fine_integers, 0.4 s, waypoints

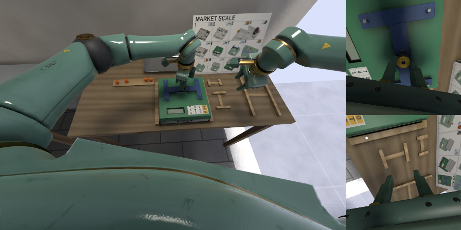R 515 -204 188, 34 3 -94, 91 26 33, 44. L 521 36 112, 2 1 -100, 99 -12 1, 27. Base. Camera 122 12 568, 44 8 -90, 19 -98 0
51458,-20383,18849,17430,22798,3417,4384,52052,3605,11188,23459,20842,267,2665,0,0,0

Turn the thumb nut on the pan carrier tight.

51466,-20382,18846,17431,22800,3416,4384,52037,3662,11202,30278,8445,177,1810,-3,0,-1
